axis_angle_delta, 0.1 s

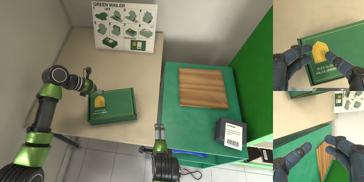R 541 -270 133, 89 -6 -45, 45 -7 89, 23, tips 0 -21 146, 12 19 146, -12 20 147. L 735 29 180, 33 -4 -94, -27 -96 -6, 23, tips 0 21 145, 12 -20 146, -12 -20 146. Base. Camera 339 -190 859, 49 1 -87, -4 -100 -4

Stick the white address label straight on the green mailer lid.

right position: -0.6 -8.0 0.2; rotation: -0.13 0.04 -0.99 4.1; gripper: 2.4; thumb: 0.0 0.0 0.0; index: 0.0 0.0 0.0; middle: 0.0 0.0 0.0
left position: 0.8 -0.4 0.1; rotation: 0.17 -0.68 -0.72 3.2; gripper: 2.4; thumb: 0.0 0.0 0.0; index: 0.0 0.0 0.0; middle: 0.0 0.0 0.0
base: 0.0 0.0 0.0
